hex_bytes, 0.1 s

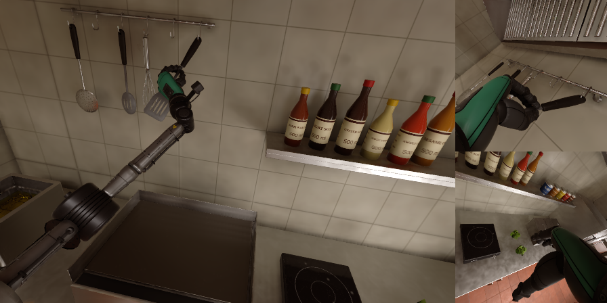R 285 113 139, 5 100 3, 81 -6 59, 96, tips 15 -12 123, 21 106 124, 4 106 125, -13 107 122, -28 104 102. L -158 110 789, 15 -25 96, 88 48 -2, 0, tips 15 -38 124, 24 -51 125, 7 -54 125, -10 -42 56, -22 -42 51. Camera 874, 4 46 89, 100 -10 0

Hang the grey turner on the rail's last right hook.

8018008008008008000008008008008008008008008008008008008008008008007BA81D83E7C180F784FFF800800800800800800800800800800800800800800800
